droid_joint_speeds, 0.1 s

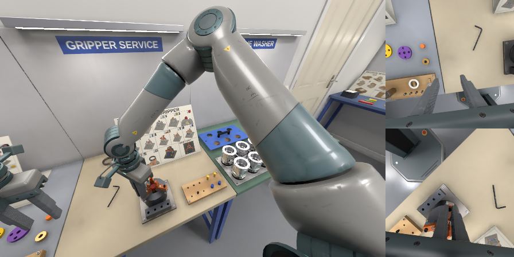R joints 124 2 -127 116 -66 47 144, 457 33 106, 0 0 -100, 78 63 0, 8. L joints 104 61 -95 129 -81 91 -111, 460 296 161, 0 0 -100, 0 -100 0, 54. Torso joints 664. Base. Camera 136 -34 587, 75 -34 -57, -41 -91 0

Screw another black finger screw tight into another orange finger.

[0.24, -0.18, -0.27, 0.03, 0.33, -0.34, 1.21, 1.00, 0.00, 0.00, 0.00, 0.00, 0.00, 0.00, 0.00, 0.58, 0.000, 0.000, 0.000, 0.00]
